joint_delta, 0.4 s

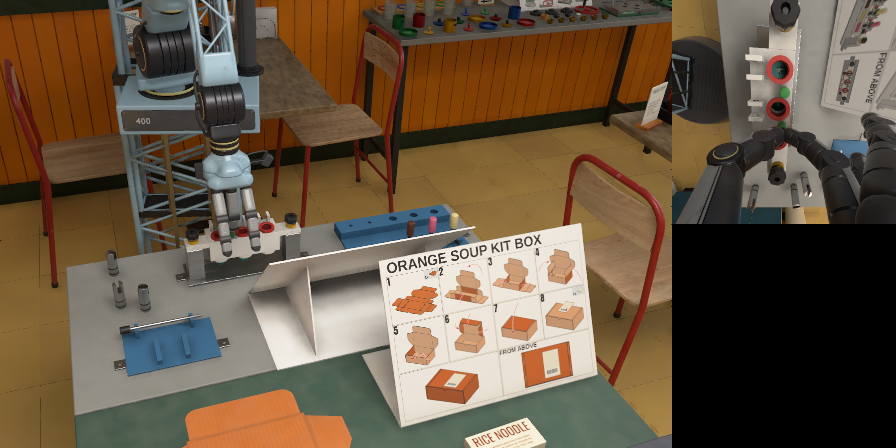R joints -24 23 -5 131 5 24 0, 518 166 937, 3 1 -100, 97 25 3, 0, tips 0 -11 175, 30 106 171, 0 7 177, -30 106 171. Torso joints 526. Base. Camera 1815 248 1786, -83 10 -55, 9 99 3

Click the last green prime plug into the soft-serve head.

R500500500500500499500521t500487501i500518487m500514501r500518486 B500500500
